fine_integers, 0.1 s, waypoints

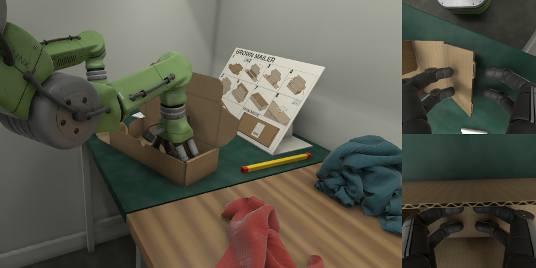R 502 -78 -1, 13 1 -99, -4 100 0, 12, tips 18 -15 126, 18 14 126, -18 17 130, -18 -17 131. L 491 241 9, 1 -26 -97, -3 96 -26, 46, tips 18 31 131, 18 -31 131, -18 -31 131, -18 31 130. Base. Camera 29 -554 371, 71 60 -38, 67 -74 9
50241,-7817,-129,-555,30061,66,1241,1846,-1473,12621,1842,1368,12622,-1842,1717,13014,-1842,-1732,13052,49114,24058,935,-535,31125,-4137,4608,1837,3094,13068,1842,-3113,13064,-1842,-3075,13095,-1842,3088,13035,0,0,0

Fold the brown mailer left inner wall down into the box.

50018,-7885,-1249,-512,29968,38,1947,1848,-1770,13044,1842,1757,13037,-1842,1655,13022,-1842,-1683,13063,49398,19873,2310,-534,31126,-4054,4633,1837,3148,13068,1842,-3125,13054,-1842,-3106,13104,-1842,3110,13036,-3,-30,3
